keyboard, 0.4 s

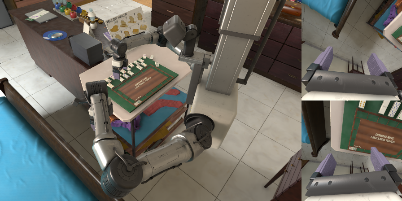R -155 781 988, 0 100 0, 31 0 95, 94. L -182 706 560, 0 100 0, 31 0 95, 94. Base. Camera 1010, 2 72 70, 100 -3 0

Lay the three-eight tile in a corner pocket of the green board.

B -1 -2 -0.1
